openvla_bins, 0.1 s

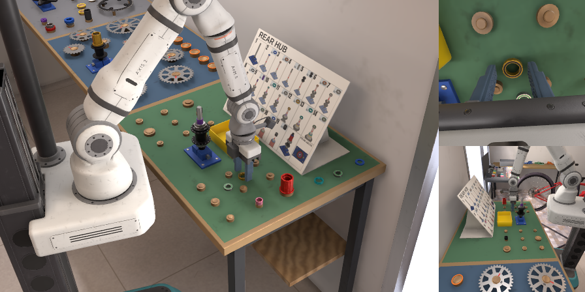R 69 75 1537, 3 79 61, 53 50 -68, 43. Camera 1023, -3 -79 -61

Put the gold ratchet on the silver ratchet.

128 130 129 128 128 128 100
